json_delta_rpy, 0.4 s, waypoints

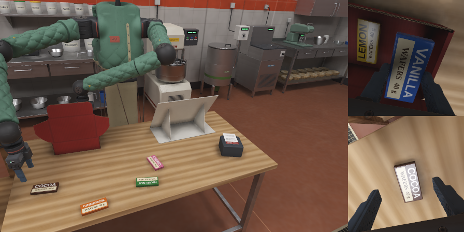R 905 -510 116, 1 9 -100, -100 9 0, 79. L 559 -273 142, 9 0 -100, -2 100 0, 49. Base. Camera 1794 -157 841, -83 29 -48, 30 95 6

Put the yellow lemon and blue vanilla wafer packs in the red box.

{"left": {"position": {"x": 0.6, "y": -6.1, "z": -3.7}, "grip": 0.40}}
